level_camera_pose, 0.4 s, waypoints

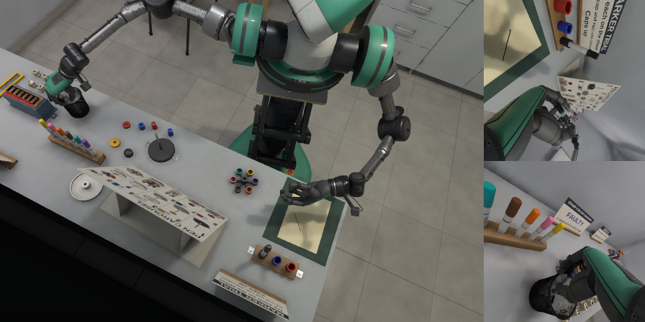R -596 958 702, -13 98 14, -85 -3 -53, 14, tips 15 31 124, 24 60 125, 6 61 125, -10 40 66, -21 39 60. L 210 875 331, -91 -39 13, 41 -86 30, 32, tips 15 -23 124, 24 -70 126, 7 -70 125, -10 -40 66, -21 -39 59. Base. Camera 1072, 6 90 44, 100 -7 0
R351740426487598514415497447014t500500500i500500500m500500500r500500500l500500500 L552719333409461513541414530032t500500500i500500500m500500500r500500500l500500500 B500500500

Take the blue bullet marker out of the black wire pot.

R351737425487598514415497447000t501506498i499496499m500497499r500500495l500500497 Lt500499500r500500499
